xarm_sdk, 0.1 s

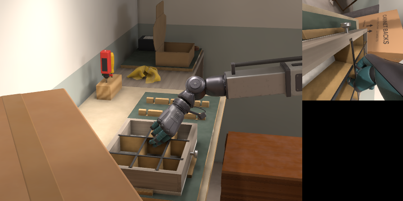R 807 -214 77, 59 -37 -72, 45 89 -8, 1, tips 15 41 122, 21 58 122, 5 56 122, -9 31 79, -18 32 71. Base. Camera 1246 1094 745, -29 -89 -35, -95 31 -1
arm.set_servo_cartesian([807.4, -214.0, 76.9, -173.5, 43.9, 157.7])
arm.set_gripper_position(11)
arm.move_thumb(15.3, 40.9, 121.9)
arm.move_index(21.4, 57.8, 121.8)
arm.move_middle(4.6, 56.4, 122.2)
arm.move_ring(-8.5, 31.4, 78.5)
arm.move_little(-18.5, 32.0, 71.0)
base.move(0.0, 0.0, 0.0)

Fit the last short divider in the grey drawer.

arm.set_servo_cartesian([807.3, -213.9, 76.6, -173.5, 43.8, 157.7])
arm.set_gripper_position(0)
arm.move_thumb(15.1, 43.6, 118.9)
arm.move_index(20.6, 55.7, 121.0)
arm.move_middle(4.6, 55.8, 121.1)
arm.move_ring(-8.6, 31.4, 77.8)
arm.move_little(-18.1, 32.2, 70.6)
base.move(-0.2, 0.0, 0.0)
